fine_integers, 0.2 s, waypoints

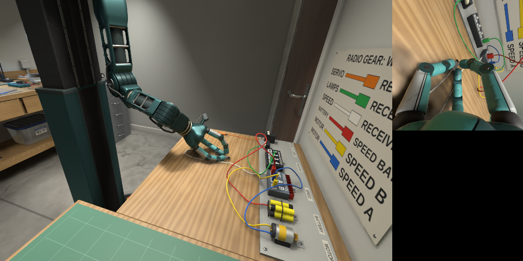R 485 -91 19, 86 -3 -50, 22 -87 43, 12, tips 0 -15 152, 11 6 151, -13 7 153. Base. Camera 457 -636 353, -12 90 -42, 99 15 5
48547,-9078,1881,24308,6035,13839,1157,0,-1492,15238,1112,642,15144,-1254,724,15291,0,0,0

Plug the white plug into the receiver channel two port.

48575,-8736,2649,24343,6026,13863,764,0,-1349,15203,1139,689,15227,-968,532,15178,5,1,-4
